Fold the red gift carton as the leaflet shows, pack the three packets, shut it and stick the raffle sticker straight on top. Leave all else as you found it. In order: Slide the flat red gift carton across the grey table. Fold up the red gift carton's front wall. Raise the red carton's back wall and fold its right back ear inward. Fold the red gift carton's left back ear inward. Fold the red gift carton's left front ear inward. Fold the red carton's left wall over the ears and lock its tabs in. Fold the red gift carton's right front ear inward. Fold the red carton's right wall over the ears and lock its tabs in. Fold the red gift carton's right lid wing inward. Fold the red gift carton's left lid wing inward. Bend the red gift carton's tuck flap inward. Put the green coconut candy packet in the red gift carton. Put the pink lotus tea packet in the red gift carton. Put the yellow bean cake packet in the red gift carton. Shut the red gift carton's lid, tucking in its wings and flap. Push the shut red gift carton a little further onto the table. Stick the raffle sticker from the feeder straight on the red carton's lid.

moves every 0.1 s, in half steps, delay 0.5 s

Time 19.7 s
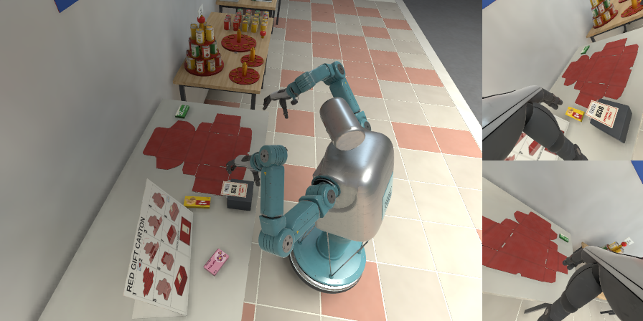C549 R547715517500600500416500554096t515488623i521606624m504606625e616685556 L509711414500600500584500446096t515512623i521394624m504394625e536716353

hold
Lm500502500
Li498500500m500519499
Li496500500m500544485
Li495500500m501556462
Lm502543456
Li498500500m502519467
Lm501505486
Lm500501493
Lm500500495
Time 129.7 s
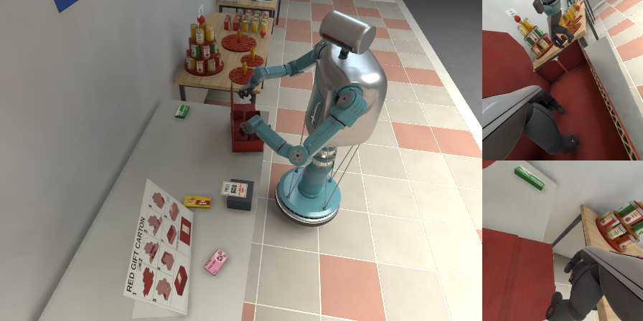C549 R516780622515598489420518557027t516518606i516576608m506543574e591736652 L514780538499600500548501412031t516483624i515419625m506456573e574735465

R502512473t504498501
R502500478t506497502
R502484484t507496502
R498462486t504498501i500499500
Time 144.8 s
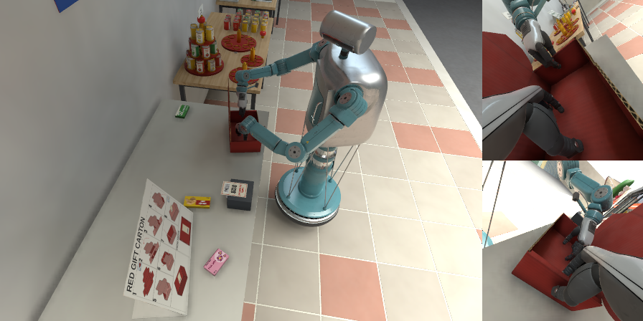C549 R508770577499600499491499400001t515534624i517554623m507546561e567726639 L507780537500600500541501409043t518493624i516416625m506456573e569732468

hold
R499512503501490497500t501511497i501495498m500499501 L499532492
R501508502501482497500t500504499i500498499m500500501
R501508502501486497500t500499500i500501500 L499534492
Rt500498500i500501500 L501534491
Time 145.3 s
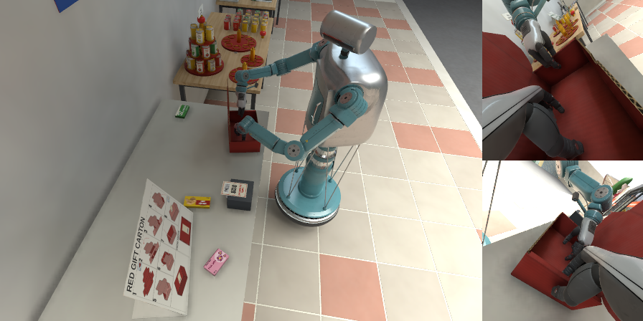C549 R508770577499600499490499400001t515534624i517554623m507546561e567726638 L506780537499600501540501408043t518495624i516417625m506456573e568731469

Rt500498500i500501500
R498506501t501500500i500499500
R496494502t500497500i499504500m500499502
R497476503
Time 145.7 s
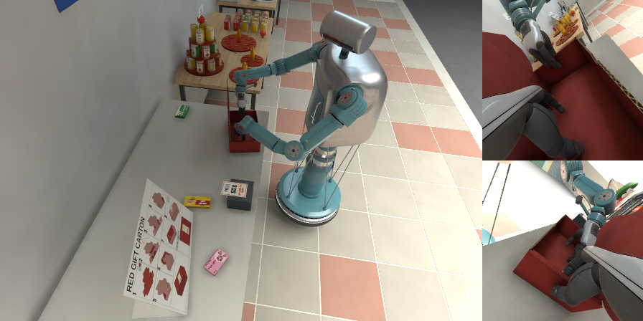C549 R508770577500600500499500400002t515534624i516555623m507546561e565725637 L506780538500600501540501408043t518495624i517418625m506456573e568731469

R495446504500510500500t500492500i499511501m500498504
R494428507499520498500t500497500i499506501m500498506
R492436516497528493500t500493500i499510501m500499504
R490458528493532488500t500498500i500505501m500498505
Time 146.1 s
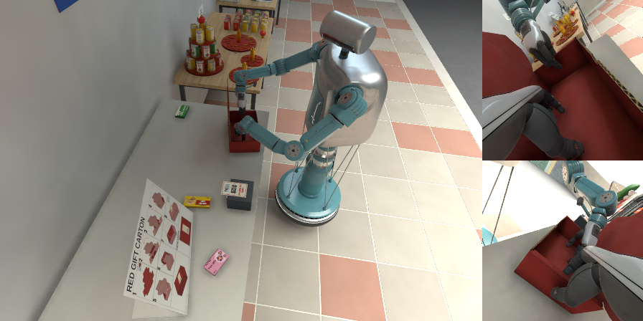C549 R508769577500600500499500400006t515531624i516557623m507546563e565725637 L506780538499600501540501408043t518495624i517418625m506456573e568732469

R488478540491534484500t500493501i500508501m500498504
R486490545490534482500t500497501i500503501m500499504
R487494547490534480500t501494500i500506500m499501504
R487496547490534480500t501499500i500501500
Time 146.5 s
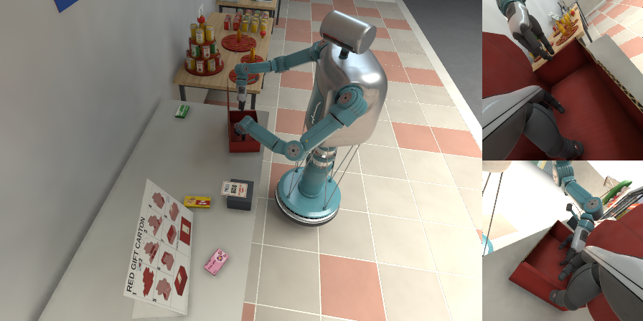C549 R508756579503600498484499401016t515525624i515567625m507544568e565722641 L506780537499600501540501408043t517495624i517417625m506456573e568731469

R486494545490532480500t500495500i500505500
R486494545490532480500t500499500i500502500
R487494547490534480500t500495500i500505500
R487494547490534480500t500499500i500501500
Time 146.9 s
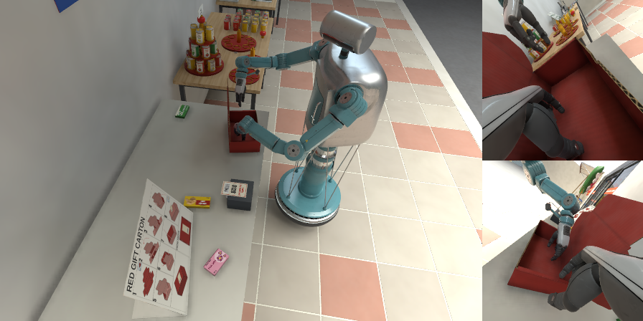C549 R507752588514598489460495409024t515520625i515574625m506543573e568721647 L506780537499600501540501408043t517495624i517418625m506456573e568731469

R486494545488534481500t500495500i500505500
R487496542489534483500t500498500i500502500
R484498535489532483500t500495500i500504500
R480496526488532486500t500498500i500501500
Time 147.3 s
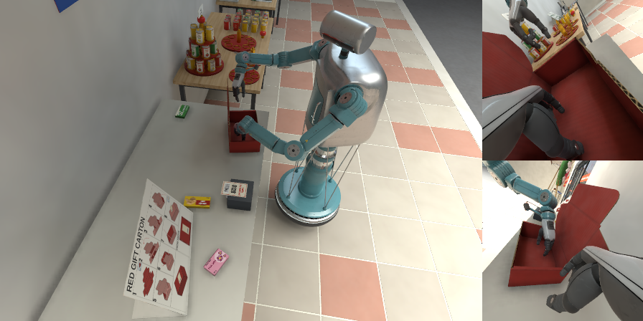C549 R505750597523595477438496421029t515516625i515578625m506543574e571721652 L506780537499600501540501408043t517495624i516418625m506456573e568731469

R475498513484534487500t500497500i500503500
R473498503483534490500
R469500493484534492500t500498500i500503500
R468500490484534492500t500498500e506508500
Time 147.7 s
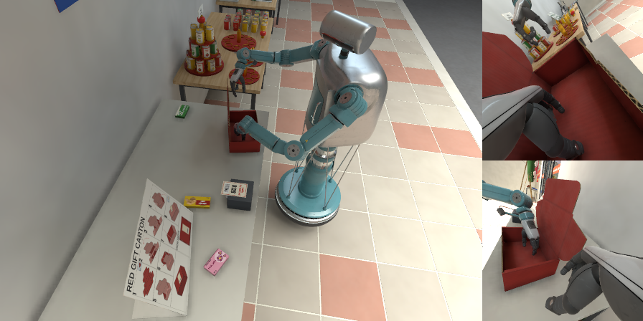C549 R503749604527590465423498436033t515513625i515580626m506543574e575720655 L506780537499600501540501408043t517495624i516417625m506456573e568731469

R469500487482534492500
R469500487482534492500t500498500i500501500
R467500483482534492500
R471500477482532494500
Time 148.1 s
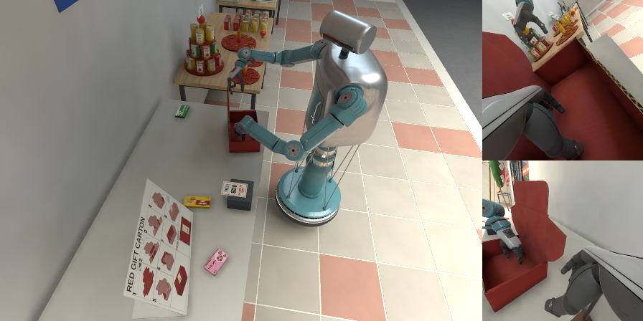C549 R497747605522581446408498460038t515510625i515584626m506543574e577722656 L506780537499600501540501408043t517495624i516417625m506456573e568731469

R484500461488522496500
R499502446495512498500
R522502448497506499500
R540504462
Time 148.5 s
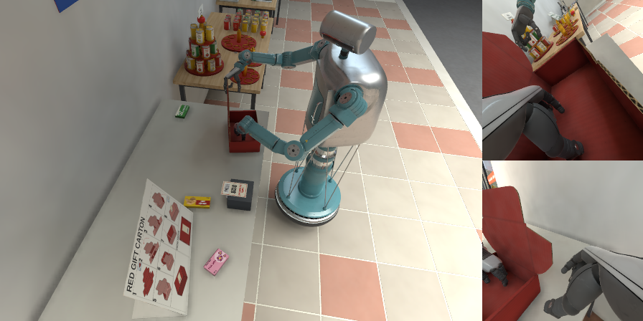C549 R491746601511572432401499483040t515509625i515585626m506543574e578724655 L506780537499600501540501408043t517495624i516417625m506456573e568732469

R557504476
R563502480
R562502472
R555502460
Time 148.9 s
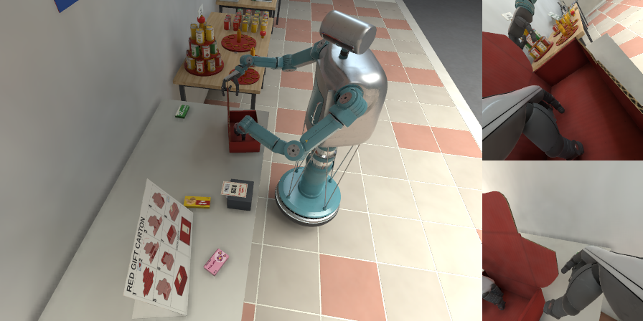C549 R493746591506569428400500492041t515508625i515585626m506543574e580728653 L506780537499600501540501408043t517495624i516417625m506456573e568732469

R542502446i501496500
R530502436i501495500
R514502436i502495500
R506502448i502495501
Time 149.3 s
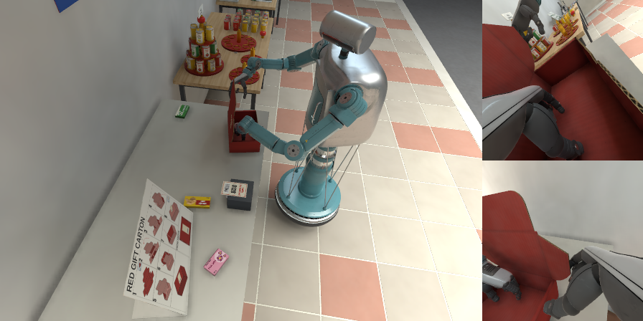C549 R505746587505569428400500493042t515508625i514588625m506543574e589730657 L505780538499600501540501408043t517495624i516418625m506456573e568732469

R519502494
R537502543 L505532491
R543504562503494501500i501499500 L514520492497494499500
R533504549507488501500i501500500 L527502491499488498500
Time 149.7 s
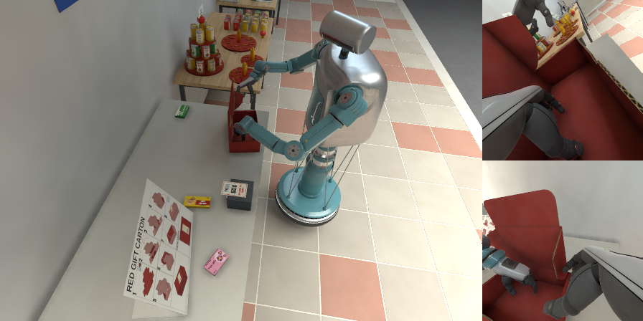C549 R512746575505569428400500493041t515508625i515585625m506543574e590734653 L506780537499600501540501408043t517495624i516417625m506456573e568732469

R517502521512480504500i499502500 L538474488499486498500
R505502496516472506500i499503500 L545442488500486500500
R498504484519466509500 L540412488504484498500i500499500m500500501
R494504481519466509500 L532404484507484495500
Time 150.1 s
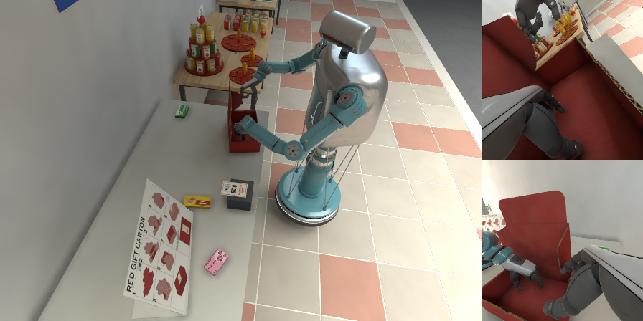C549 R519746581506570428400500491040t515508625i516583626m506543574e597732659 L506780537499600500541500409042t515493624i515416625m506456573e568732468

R495502489511480506500 L518436486507490495500
R498502496
R500502500500498500500
hold
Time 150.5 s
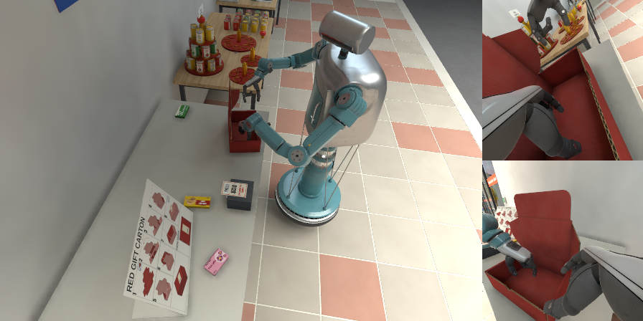C549 R521747582515577438404497473041t515508625i515585626m506543574e593727662 L514769535500600501551501414042t515492624i515414625m506456573e573733461

hold
R499500492508488503500 L499480466508488492500i500501500
R499502483516474508500 L498460432514476488500t500499500i500502500
R498502479520468511500 L496454417517474484500i500501500
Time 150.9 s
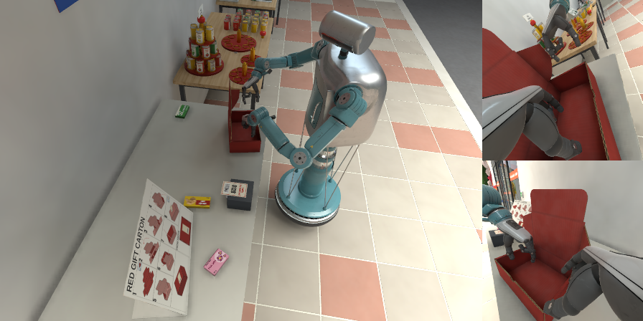C549 R521747581518581444407496464041t515508625i515585626m506543574e590727661 L517761533502600504555502416043t515493624i515413625m506456574e573731458

R498504479519468509500t501499500i500501500 L496460422517476484500i500502500
R499504481519468509500 L492472412516474482500t500499500i500501500
R498504479519468509500t500499500 L488484399518472482500t500498500i500502500
R497506473518468512500 L486490389520472481500t500496500i500505500m500500499
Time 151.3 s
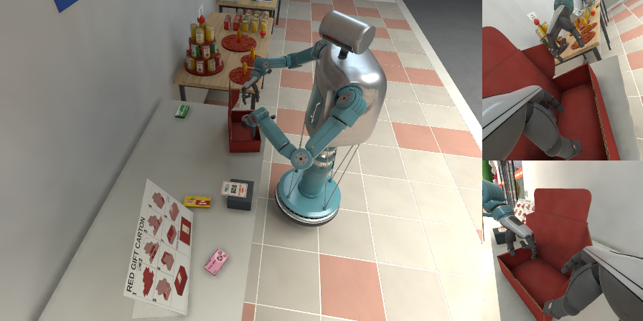C549 R520748579521585452412496453041t515508625i515585626m506543574e586726659 L517756525507599511563504423042t515492624i515415625m506456574e575730453

R497508471516468513500 L485492391520472481500t500498500i500501500m499500500
R496512469515466515500 L484492405518470482500
R494514466514466518500 L480494422517470484500m500500501
R493516462512468519500 L477496445519470488500
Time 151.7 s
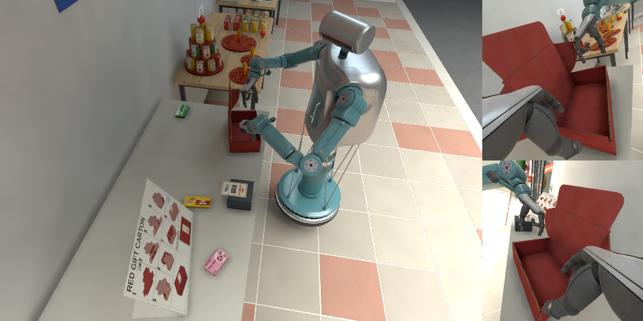C549 R520749576524592468424497435042t515508625i515586626m506543574e578724655 L515750509515596523576504435041t515491624i515416625m506456574e582726442

R495518461510468520500 L475498467520468492500t500501500i500499500
R495518463510468520500 L473496487519466494500
R495518463510468520500 L470498502519466494500t500502500i500499500
R495520463510470520500 L469498509518466497500i500499500
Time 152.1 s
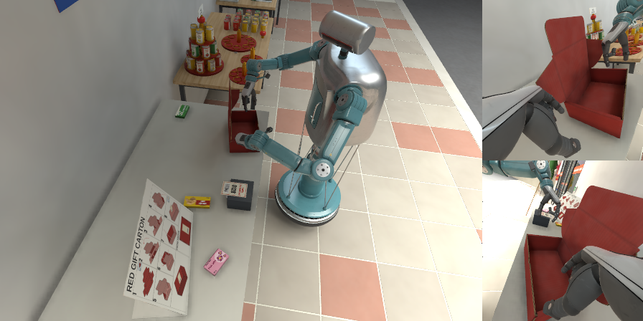C549 R519751569518597485444498417042t515507625i515586626m506543574e571724648 L511748488520588543589502455038t515489624i515417625m506457574e589723434

R495526467507472517500 L469498509518466497500i500498500
R497544477505482511500 L469496509518466497500
R499562487502492506500 L471498508518466497500
R499572492501498502500 L478500509514474498500
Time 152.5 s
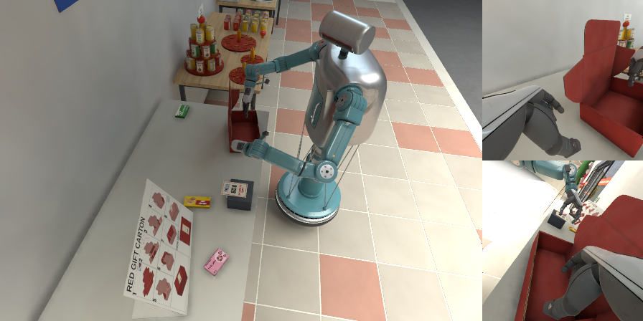C549 R518755563508600495462498407042t515507625i515586626m506543574e566724641 L506747486513581557597502475039t515490624i515416625m506456575e591724434

R498574494 L487498505510484498500
R498566496 L494500502504492498500
R499554498
R500546500
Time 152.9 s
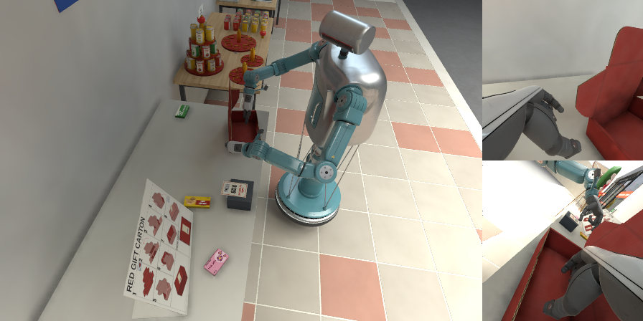C549 R517763558500600500476500403042t515507625i515586626m506543574e565726636 L499746488500573569600501500041t515491624i515415625m506456575e592728437

R500540500 L500500500
R500524500
R502524504t500504500i500499500
Rt500508500i500495500m501500498
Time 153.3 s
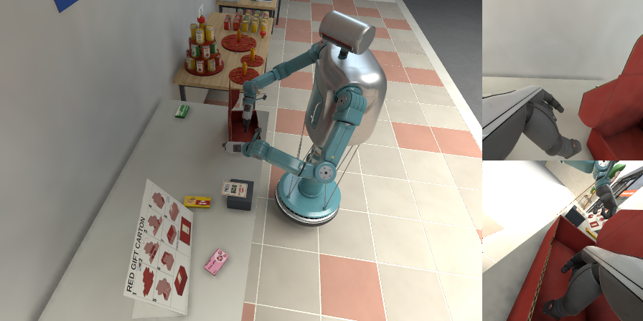C549 R516777557500600500476500403042t515507625i515586626m506543574e568730633 L497746489495570571600500507041t515491624i515415625m506456575e593729438

Rt500510500i500494500m501500497
Rt500509500i500496500
Rt500507500i500497500m500500497
R502524506502500499500t500506500i500498500m500500497
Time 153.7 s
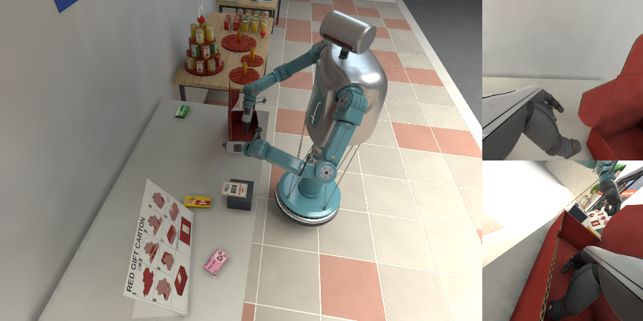C549 R516780556500600499476499403043t515505624i516584626m506543574e568731632 L498746489495570571600500507041t515491624i515415625m506456575e593729438

Rt500505500i500499500
hold
Rt500504500i499500500m500500501 L494502500
Rm500500502
Ri500501500
Rt500503500m500500502
hold
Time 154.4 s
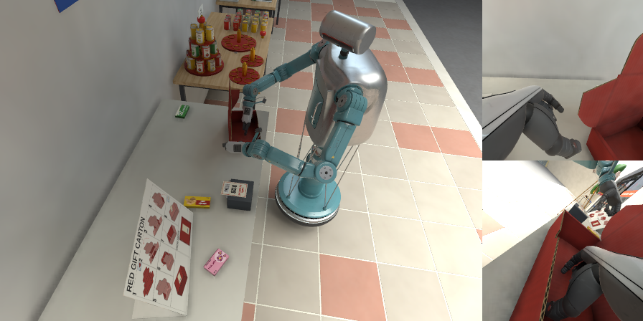C549 R516780556499600499476499403044t515505624i516584625m507543569e568731632 L498746489495570571600500507041t515491624i515415625m506456575e593729438

Rm500500502
R502524504t500503501 L499502518
R502528504 L501502549
R502530504 L515502563
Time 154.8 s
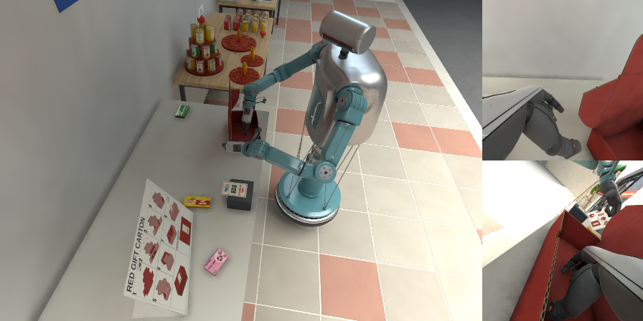C549 R516780556499600499476499403044t515505624i516585625m507543571e568731632 L497746489495570571600500507041t515491624i515415625m506456575e592729438

R502532506 L536500550
L553502534
L560502529
L557502537502500499500
L549502549i500503501
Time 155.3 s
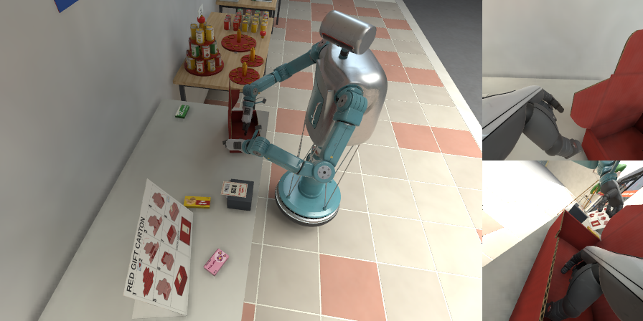C549 R516780556499600499476499403044t516504624i516584625m507543573e568731632 L500746498495570571600500507041t515491624i515414625m506456575e592731441

L533500560i501505501
L519500566i501506501
L506502562i502505500
L497502555i502505500
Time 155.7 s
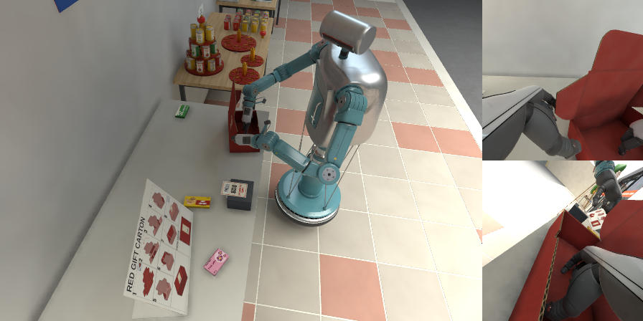C549 R516780556499600499476499403044t516504624i516583625m507543573e568731632 L510746504494570571600500508043t515491624i514411625m506456575e600734439

L507502527i502504500
L533502480
L552502448
L550502444i501500500
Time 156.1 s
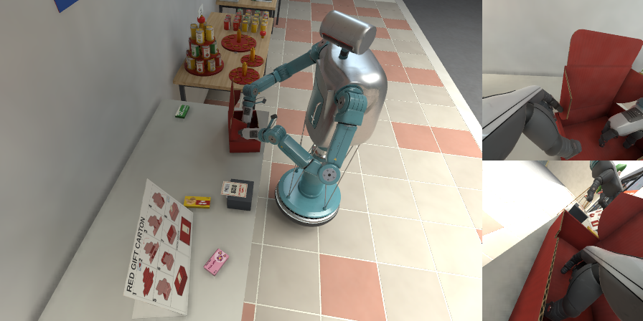C549 R516780556499600499476499403044t516504624i516583625m507543573e568731632 L516746517494569572600500508041t515492624i514415625m506456575e600739445

L534502462i500499500
L515502483i499497500
hold
hold
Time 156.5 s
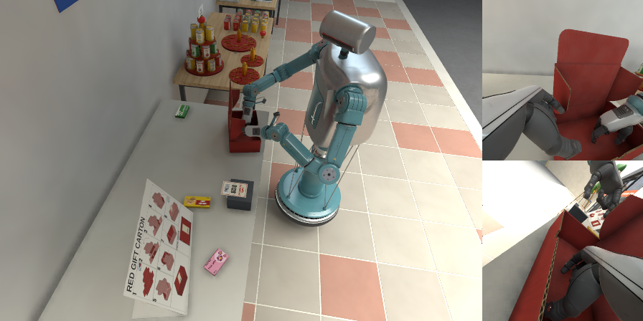C549 R516780556499600499476499403044t516504624i516583625m507543573e568731632 L522746514494569572600500508040t515491624i516418625m506456575e606738442

hold
hold
hold
L496502500
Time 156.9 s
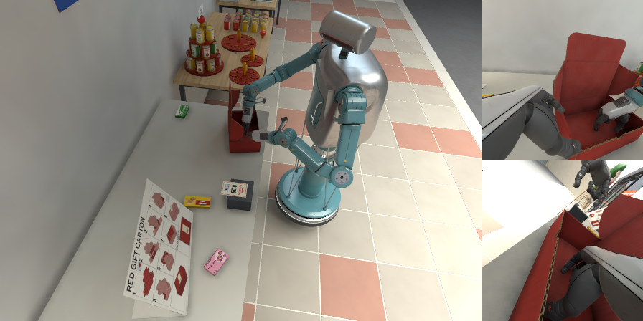C549 R516780556499600499476499403044t516504624i516583625m507543573e568731632 L527746509494569572600500508041t515491624i515415625m506456575e612735437

hold
L496502500
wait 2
Lt500501500i500499500
Lt500505501i501493501m499499511
Lt500513500i503487500m498486534
Lt500517499i505486500m498463547
Lt500516498i505487498m499443538
Li503491498m500456518
Lm500474503
Lm500487499
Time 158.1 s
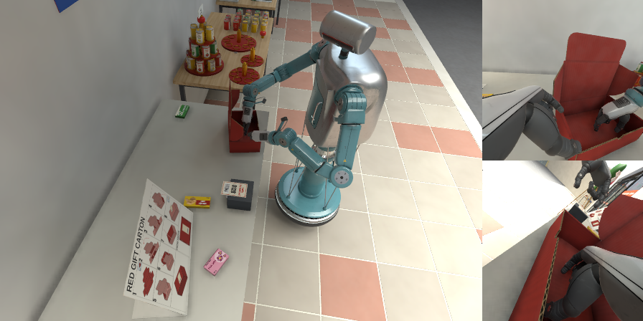C549 R516780556499600499476499403044t516504624i516583625m507543573e568731632 L527746509494569572600500508046t515494625i516411626m506457581e612735437

hold
L496494506498506505500
L497476519494516516500
R503530507 L497462529491524525500
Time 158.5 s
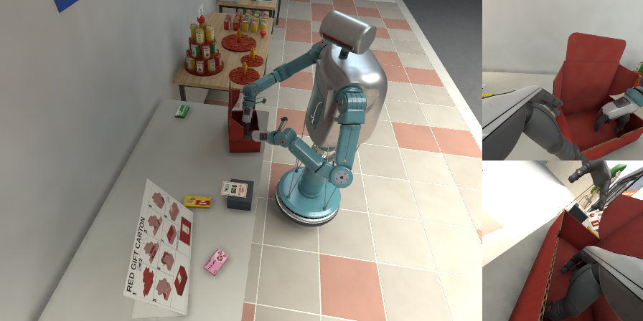C549 R516780556499600499476499403044t516504624i516583625m507543573e568731632 L527746509494569572600500508096t515512623i521397625m504404626e612735437

L497458534490526528500
L494458533490524528500
L492458534488522529500
L485458532489518531500
